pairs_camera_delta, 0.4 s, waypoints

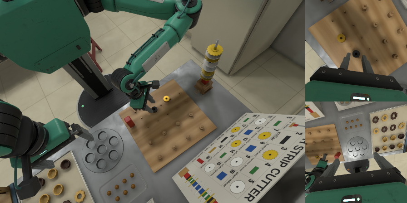R -222 131 427, 12 43 90, -81 56 -16, 110. L -6 20 711, 44 45 78, -20 89 -40, 37. Camera 1457, -13 -43 -90

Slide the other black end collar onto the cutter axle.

R: position x=+0 y=+0 z=+0 rotation rx=+0.0 ry=-0.1 rz=+0.0 | L: position x=+13 y=+13 z=+23 rotation rx=+0.2 ry=+0.8 rz=+0.2
